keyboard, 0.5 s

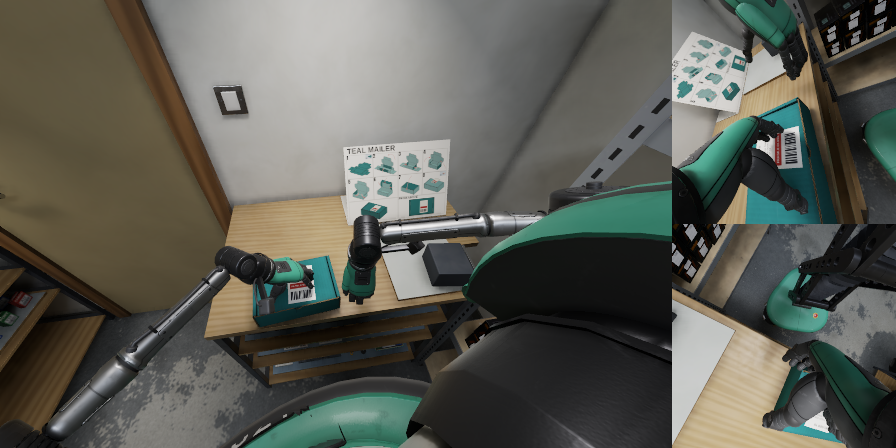R 70 540 336, -1 74 67, -1 67 -74, 84, tips 15 -3 124, 21 96 126, 4 96 126, -13 97 122, -27 95 107. L -121 579 301, -12 99 -2, -83 -11 -55, 96, tips 15 12 123, 21 -106 124, 4 -107 125, -13 -106 122, -28 -104 102. Base. Head -29 46. Camera 1502, 0 72 70, 100 0 0

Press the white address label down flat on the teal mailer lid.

R> x1 L> a8 f11 w56
